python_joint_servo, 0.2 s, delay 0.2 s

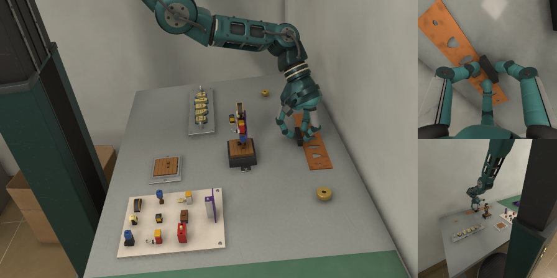R joints -2 25 48 -42 -62 -95, 521 -48 26, 0 0 -100, -42 91 0, 32, tips 0 -24 153, 21 12 153, -21 12 153. Torso joints 782. Base. Camera 288 -851 622, -1 81 -58, 99 -8 -12
arm.servo_j([-0.041, 0.428, 0.832, -0.737, -1.088, -1.661])
arm.gripper.move(0.032)
arm.move_thumb(0.000, -0.024, 0.153)
arm.move_index(0.021, 0.012, 0.153)
arm.move_middle(-0.021, 0.012, 0.153)
torso.move(0.782)
base.move(0.000, 0.000, 0.000)

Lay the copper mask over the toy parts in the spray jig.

arm.servo_j([-0.041, 0.439, 0.792, -0.749, -1.066, -1.638])
arm.move_middle(-0.021, 0.012, 0.152)
